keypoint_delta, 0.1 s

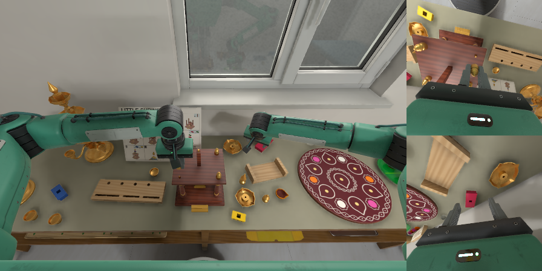R 252 608 519, 21 91 36, -87 0 49, 68. L -89 511 330, 0 100 0, -100 0 -2, 18. Base. Head 0 47. Camera 770, 0 73 68, 100 0 0

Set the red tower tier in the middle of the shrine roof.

R524524530514491503523491517 L499501499517499500483499500 B500500500 E500500
